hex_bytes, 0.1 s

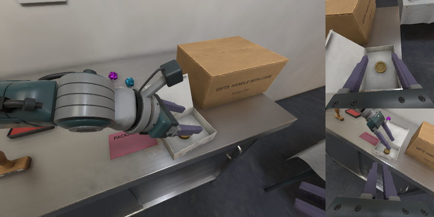R 161 172 22, -54 57 62, 68 -13 72, 11. L 63 253 202, 66 63 40, 48 6 -88, 59. Camera 332, 0 73 68, 100 0 0

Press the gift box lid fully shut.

74775B86676F7F58D9FFF800800800800800800438
